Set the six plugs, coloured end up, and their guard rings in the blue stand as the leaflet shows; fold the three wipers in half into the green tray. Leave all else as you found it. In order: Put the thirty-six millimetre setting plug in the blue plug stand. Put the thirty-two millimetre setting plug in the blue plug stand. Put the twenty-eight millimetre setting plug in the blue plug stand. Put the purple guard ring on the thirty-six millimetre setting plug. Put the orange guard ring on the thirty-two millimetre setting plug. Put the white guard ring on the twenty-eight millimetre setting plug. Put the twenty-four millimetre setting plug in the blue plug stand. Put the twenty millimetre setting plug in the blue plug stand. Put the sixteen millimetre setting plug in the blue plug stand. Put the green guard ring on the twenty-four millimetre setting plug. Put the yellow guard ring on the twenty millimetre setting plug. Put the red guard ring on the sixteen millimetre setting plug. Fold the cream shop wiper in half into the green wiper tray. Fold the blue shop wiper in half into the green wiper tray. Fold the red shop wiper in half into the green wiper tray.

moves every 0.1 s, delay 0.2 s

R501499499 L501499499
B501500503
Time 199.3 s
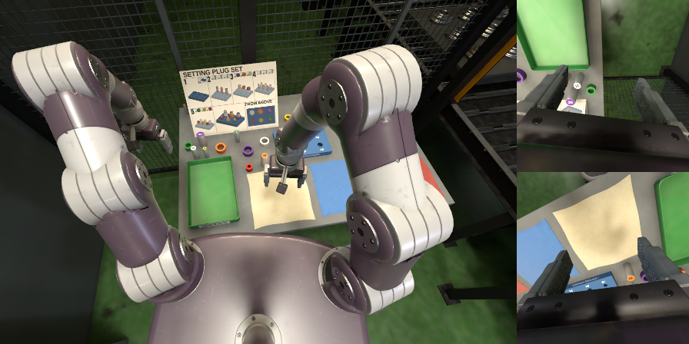C560 R521668334500600499400500506094e532548304 L412664364501600499400501505094e431556320 E503560

B502499510
B505498521
B508497532
B510496542
B511495550
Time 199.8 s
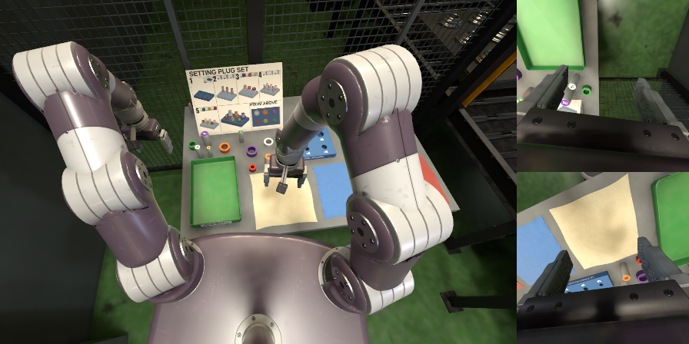C560 R521668335500600499400500506094e532548305 L412664365501600499400501505094e431556321 E503560

B514495558
B516495566
B517494572
B518494576
B519494578
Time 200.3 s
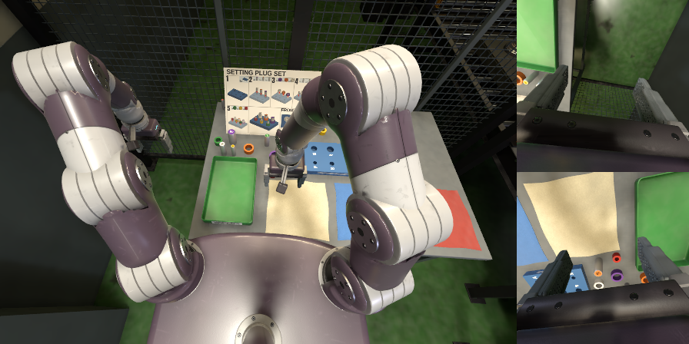C560 R521668334500600499400500506094e532548305 L412664365501600499400501505094e431556320 E503560

B519493579
B519493580
B518494579
B518494576
B517494572
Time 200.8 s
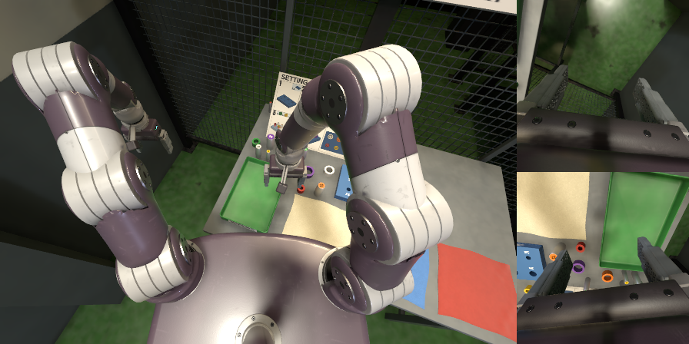C560 R521668334500600499400500506094e532548304 L412664364501600499400501505094e431556320 E503560

B516494566
B514495559
B512495551
B509496542
B507497532
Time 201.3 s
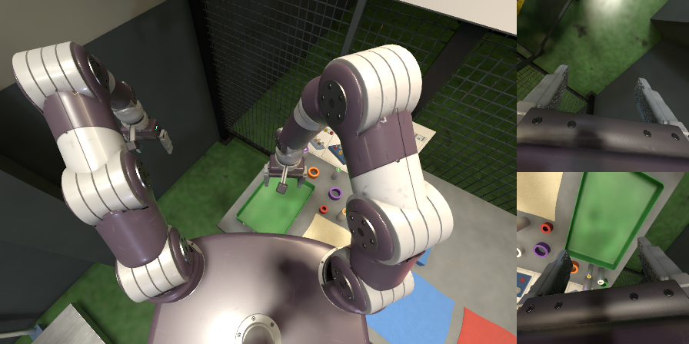C560 R521668334500600499400500506094e532548304 L412664364501600499400501505094e431556320 E503560

B505498522
B503499512
hold
hold
hold
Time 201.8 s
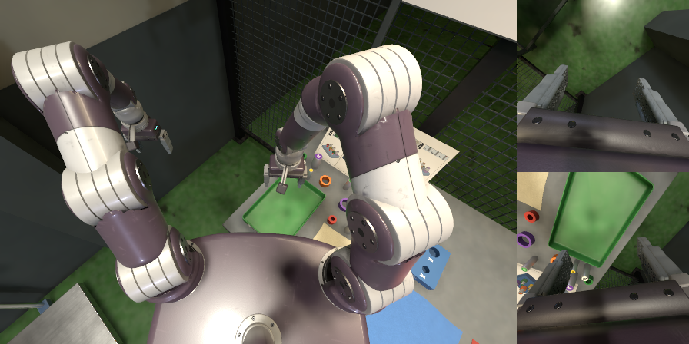C560 R521668334500600499400500506094e532548304 L412664364501600499400501505094e431556320 E503560

E490499
E466498
E432495
E400493
E379492
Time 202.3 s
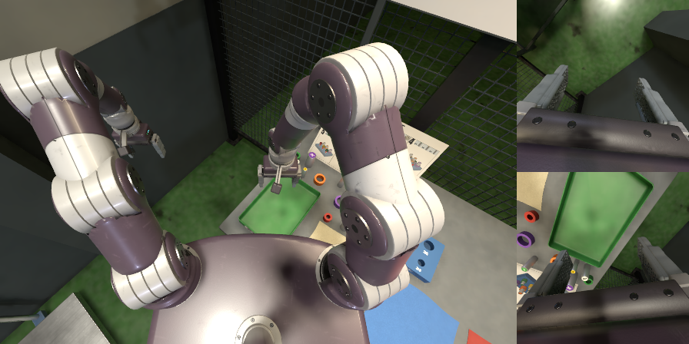C560 R509668336500600499400500494094e524548308 L398664353501600499400501493094e422556311 E496560

E375492
E388493
E417494
E452496
hold
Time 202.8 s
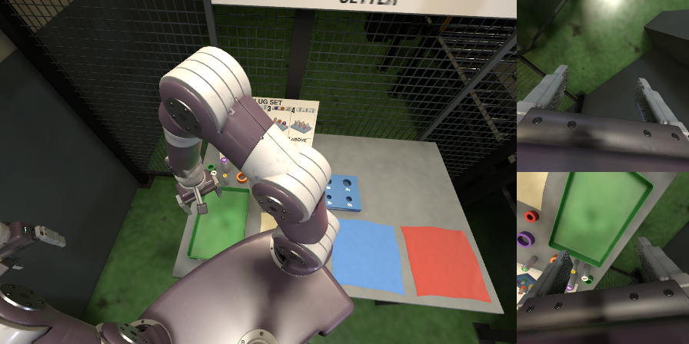C557 R450668323501600500421500438094e478549307 L348664273501600500422501438094e392557253 E461558

hold
hold
hold
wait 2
R501503510500503500470
R500508521500506500500
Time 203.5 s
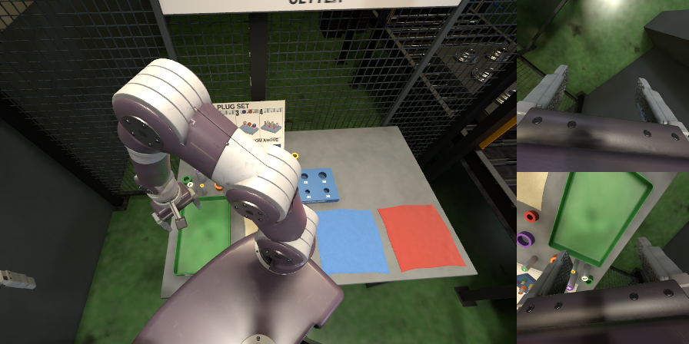C557 R443669318501600500426500433094e472549306 L346665262501600500427501432094e391557244 E457557

R499513533500510500500
R498516540500512500500
R498518543501513501500
R499518544501513501500
R499517544501513500500
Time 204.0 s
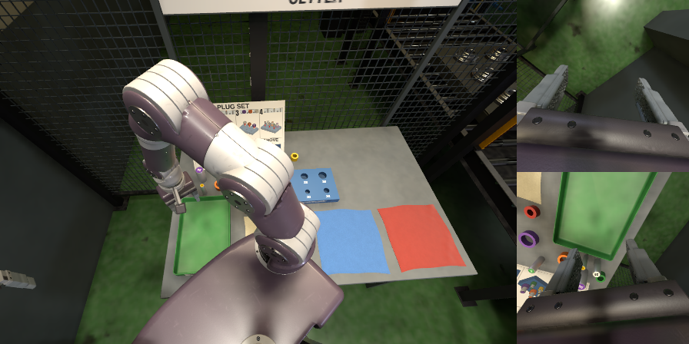C557 R442676336501600499415500447064e469556318 L346665262501600500427501432094e391557244 E457557

R499517544501513500500
R498517544501513500500
R498517544501513501500
R498517543501513501500
R498518543501513500500
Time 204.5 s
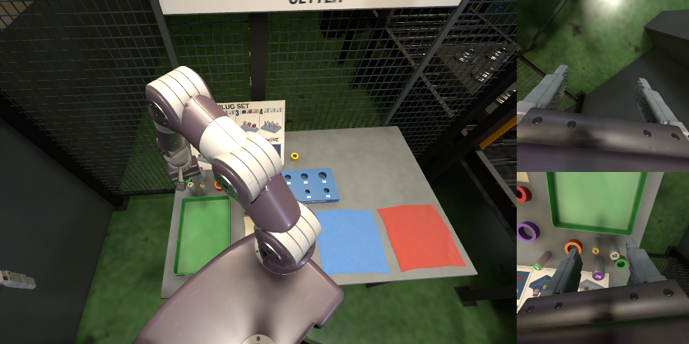C557 R440686359500600499405500469064e468569333 L346665262501600500427501432094e391557244 E457557

R498517544502513500500
R499517542502512500500
R499513533501510501500
R499509523501507501500
R500504512
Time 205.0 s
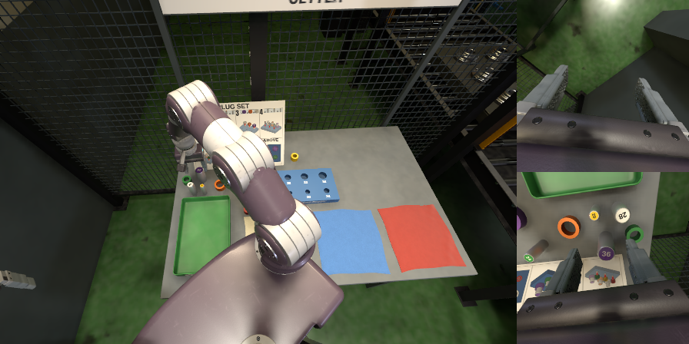C557 R439695381500600499400500491064e468585345 L346665261501600500427501432094e391557244 E457557

R501500503501501500500
hold
hold
hold
R501500500
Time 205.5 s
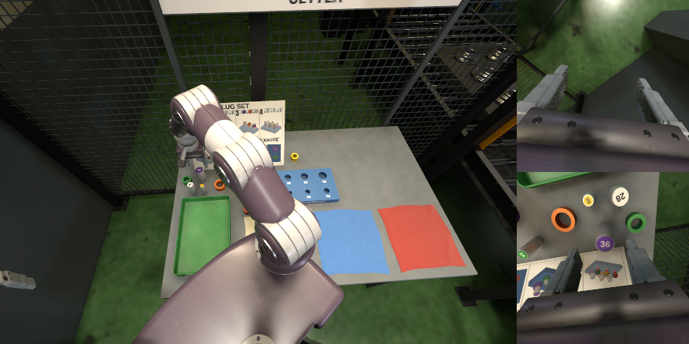C557 R439696384500600500400500494064e468587346 L346665261501600500427501432094e391557244 E457557

R500503501
R500509502
R500516502
R500523503
R499526503
R500527502
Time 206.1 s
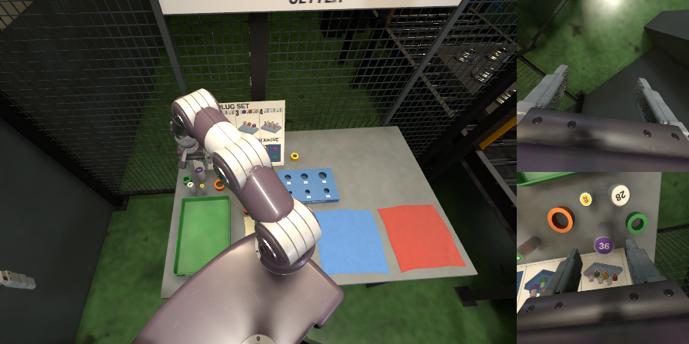C557 R439702385500600500400500494064e467594348 L346665261501600500427501432094e391557244 E457557

R501524500
R501518499
R501510499
hold
hold
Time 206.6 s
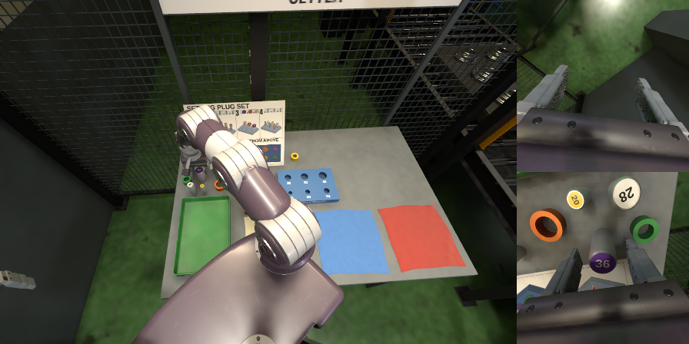C557 R438714385500600500400500494064e466604349 L346665261501600500427501432094e391557244 E457557

hold
hold
hold
R501498500
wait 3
R501499499500500501460
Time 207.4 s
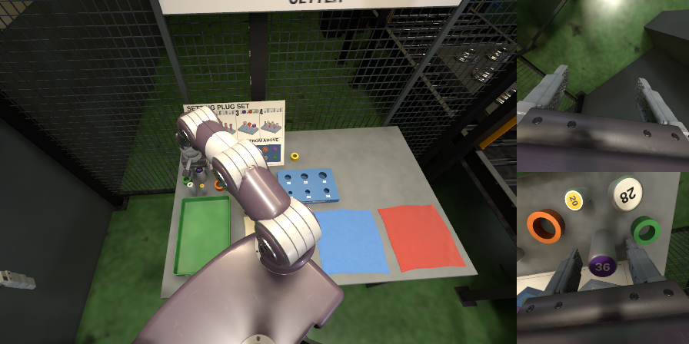C557 R438714386500600500400500494064e466604349 L346665261501600500427501432094e391557244 E457557

R501499499500500501460
R501499499500500500460
R501499499500500500464
hold
hold
hold
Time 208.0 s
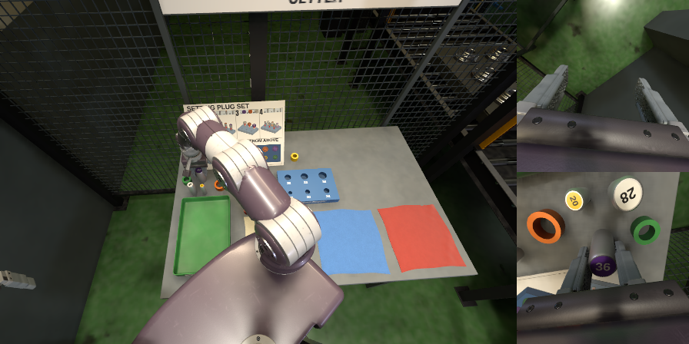C557 R438714385500600500400500494036e466603349 L346665261501600500427501432094e391557244 E457557

hold
R501489499
R501477499
R500462500
R502453499
R505453500
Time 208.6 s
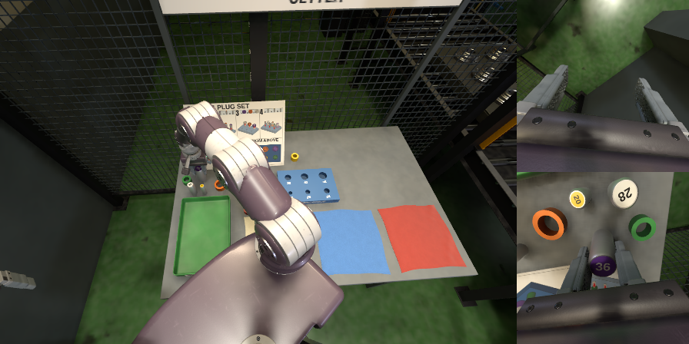C557 R439707385500600500400499494036e467596347 L346665261501600500427501432094e392557243 E457557

R509458500500500499500
R516467500
R524475501
R533484500
R539490500
